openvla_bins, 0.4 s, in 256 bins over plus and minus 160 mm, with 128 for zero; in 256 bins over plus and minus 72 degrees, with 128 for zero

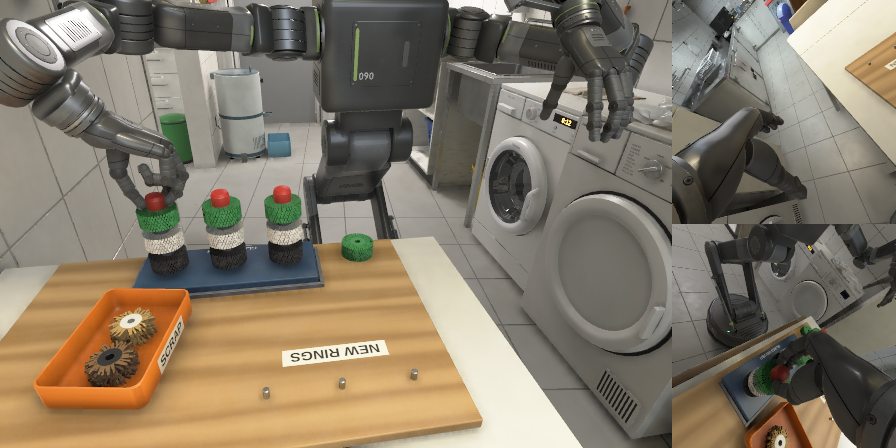R -273 -40 583, -1 87 50, 81 -28 51, 20, tips 14 29 124, 24 64 125, 6 65 125, -10 40 65, -21 39 58. L 370 -160 615, -1 87 50, -20 -49 85, 96, tips 15 12 123, 21 -106 124, 4 -106 125, -13 -107 122, -28 -104 102. Base. Camera 421, 1 -87 -49

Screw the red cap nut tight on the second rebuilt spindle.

128 128 129 127 187 162 12 129 133 125 127 125 127 128 124 127 128 128 126 128 128 126 128 128 128 128 128 128 255 128 128 128 128 128 128 128 128 128 128 128 128 128 128 128 128 128 128
